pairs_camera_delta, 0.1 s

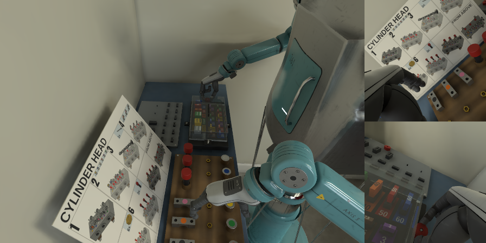R 122 -111 1082, -7 90 44, -96 -19 23, 8, tips 10 30 123, 15 63 125, 7 45 63. L 91 212 526, 3 77 64, 100 3 -8, 96, tips 15 12 123, 21 -106 124, 4 -106 125. Base. Camera 647, 0 -77 -64

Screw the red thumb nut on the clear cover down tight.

R: position x=+1 y=+0 z=+0 rotation rx=+0.7 ry=+4.9 rz=+4.3 grip=-8 thumb thumb_x=+11 thumb_y=+23 thumb_z=-8 index index_x=+4 index_y=-22 index_z=-8 middle middle_x=+0 middle_y=+0 middle_z=+1 | L: position x=+0 y=+0 z=+0 | base forward=+0 left=+0 turn_left=+0.0
